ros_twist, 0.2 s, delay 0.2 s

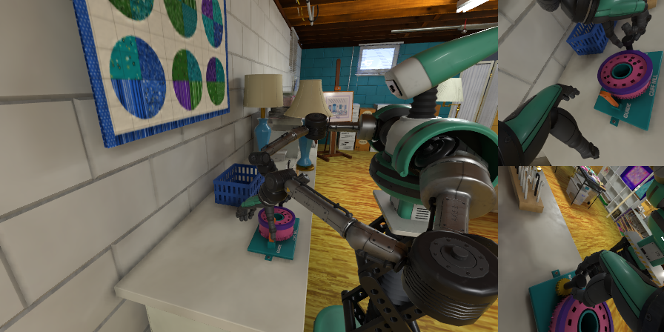R 422 -27 107, -1 0 -100, -76 -65 0, 25, tips 15 27 124, 24 66 125, 7 68 125, -10 40 65, -21 39 58. L 448 216 134, 0 1 -100, -77 63 1, 96, tips 15 17 120, 21 -111 122, 4 -112 123, -12 -112 118, -28 -109 99. Base. Camera 303 800 548, 28 -90 -34, -96 -29 -1

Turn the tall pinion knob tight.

right_twist: {linear: {x: 0.000, y: 0.000, z: 0.000}, angular: {x: 0.00, y: 0.00, z: -1.21}}
right_gripper: {position: 0.009}
right_thumb: {thumb_x: -0.005, thumb_y: 0.005, thumb_z: -0.001}
right_index: {index_x: 0.000, index_y: 0.000, index_z: 0.000}
right_middle: {middle_x: 0.000, middle_y: -0.008, middle_z: 0.000}
right_ring: {ring_x: 0.000, ring_y: -0.001, ring_z: -0.006}
right_little: {little_x: 0.001, little_y: 0.004, little_z: -0.006}
left_twist: {linear: {x: 0.000, y: 0.000, z: 0.000}, angular: {x: 0.00, y: 0.00, z: 0.00}}
left_gripper: {position: 0.096}
left_thumb: {thumb_x: 0.000, thumb_y: 0.000, thumb_z: 0.000}
left_index: {index_x: 0.000, index_y: 0.000, index_z: 0.000}
left_middle: {middle_x: 0.000, middle_y: 0.000, middle_z: 0.000}
left_ring: {ring_x: 0.000, ring_y: 0.000, ring_z: 0.000}
left_little: {little_x: 0.000, little_y: 0.000, little_z: 0.000}
cmd_vel: {linear: {x: 0.000, y: 0.000}, angular: {z: 0.00}}
